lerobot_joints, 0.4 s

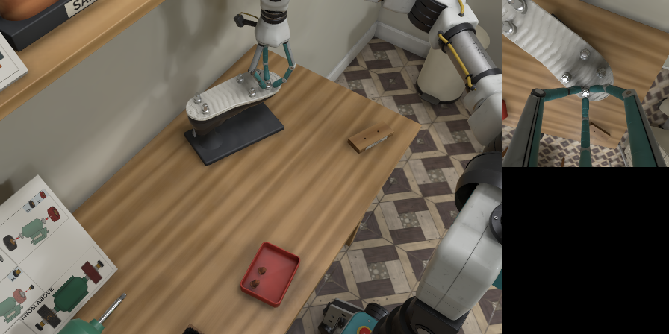R joints 104 41 -91 74 -85 97 -47, 630 -216 185, 0 0 -100, -17 -99 0, 20, tips 0 -16 199, 15 8 199, -14 8 200. Torso joints 296. Base. Camera 113 537 1071, 35 -47 -81, -78 -63 3
{"j1.pos": 104.0, "j2.pos": 41.3, "j3.pos": -91.1, "j4.pos": 74.3, "j5.pos": -85.0, "j6.pos": 97.0, "j7.pos": -47.2, "grip.pos": 12, "thumb_x.pos": 0.0, "thumb_y.pos": -16.4, "thumb_z.pos": 199.2, "index_x.pos": 14.6, "index_y.pos": 8.2, "index_z.pos": 199.2, "middle_x.pos": -14.0, "middle_y.pos": 8.4, "middle_z.pos": 199.7, "t1.pos": 296.0, "forward.pos": 0.0, "left.pos": 0.0, "turn_left.pos": 0.0}

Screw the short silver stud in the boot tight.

{"j1.pos": 103.5, "j2.pos": 41.4, "j3.pos": -90.3, "j4.pos": 74.4, "j5.pos": -85.4, "j6.pos": 97.2, "j7.pos": -104.2, "grip.pos": 12, "thumb_x.pos": 0.0, "thumb_y.pos": -16.5, "thumb_z.pos": 199.1, "index_x.pos": 14.5, "index_y.pos": 8.2, "index_z.pos": 200.0, "middle_x.pos": -13.7, "middle_y.pos": 9.0, "middle_z.pos": 199.6, "t1.pos": 296.9, "forward.pos": 0.0, "left.pos": 0.0, "turn_left.pos": 0.0}
